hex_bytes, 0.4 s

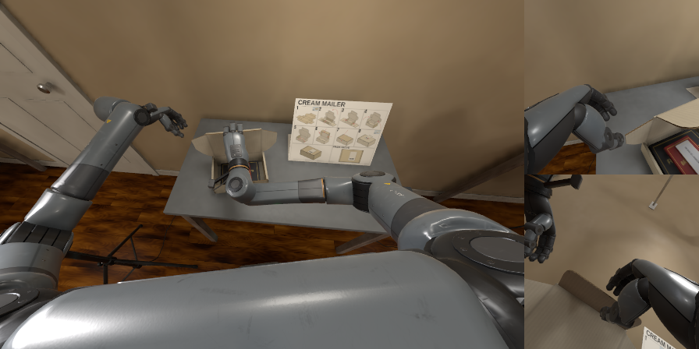R -109 465 448, -12 53 84, -7 -85 53, 33, tips 17 22 123, 26 71 125, 6 72 125, -15 72 121. L -316 486 512, 44 90 2, 11 -4 -99, 35, tips 17 -21 124, 26 -73 125, 6 -72 125, -15 -73 121. Base. Head -6 58. Camera 1524, 0 85 53, 100 0 0

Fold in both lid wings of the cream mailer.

3EA89376DBE192F6D1A138008008008028128018008107FE800800800800800800800800800A2F800800800800800800800800800800800800800800800800800
